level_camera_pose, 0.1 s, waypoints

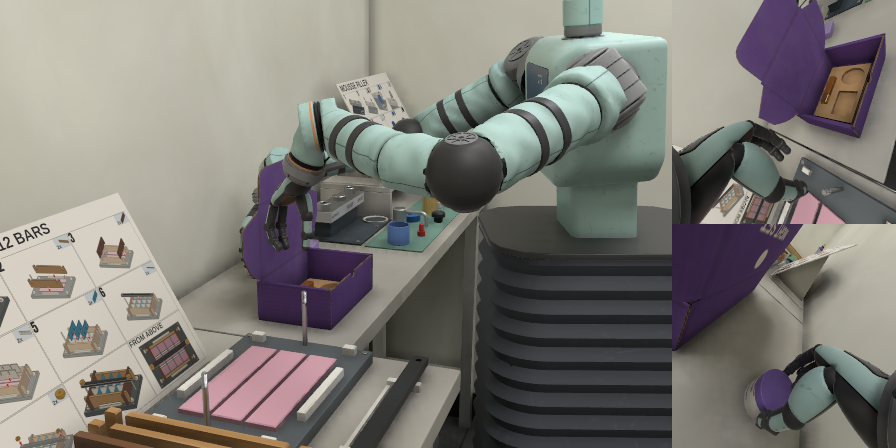R -173 499 1556, -1 100 -1, -60 -1 -80, 34, tips 13 6 105, 13 69 105, 6 37 62. L -71 353 1181, 8 98 -17, 71 -17 -68, 38, tips 13 -14 105, 18 -64 106, 3 -65 106. Base. Camera 1335, 0 26 96, 100 1 0
R457625639499600499440499420034t500500500i500500500m500500500 L482588545508598483571483432038t500500500i500500500m500500500 B500500500

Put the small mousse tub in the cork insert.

R457625639500600498440498420018t501512499i501488498m500500497 L482588545507598483572483432039m500501500
